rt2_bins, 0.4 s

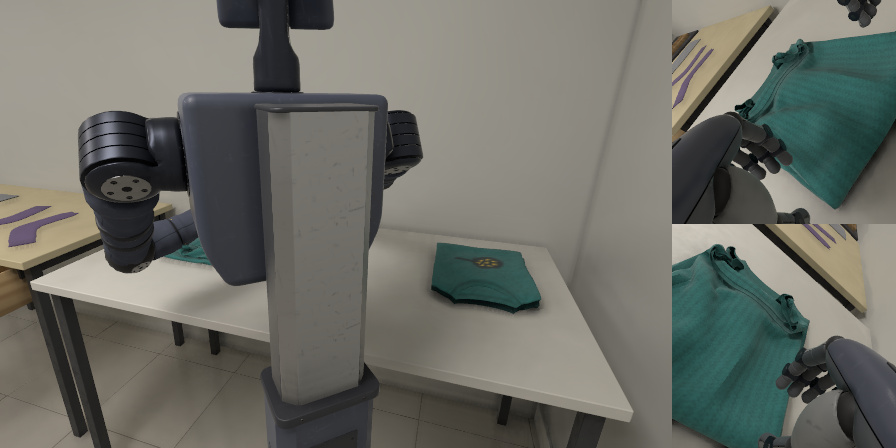R 693 -142 97, 6 7 -100, 65 76 9, 43, tips 15 18 125, 20 76 125, 4 76 125, -13 77 122, -27 79 110. L 525 2 91, 10 3 -99, -94 -32 -10, 42, tips 15 -18 124, 21 -75 125, 4 -76 125, -13 -77 122, -28 -78 109. Base. Camera -545 172 539, 85 -39 -34, -41 -91 1

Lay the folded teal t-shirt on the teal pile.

0 134 113 118 129 128 126 141 128 128 128 128 128 128 128 128 128 128 128 128 128 128 128 138 118 120 128 128 165 142 128 128 128 128 128 128 128 128 128 128 128 128 128 128 128 128 128 128
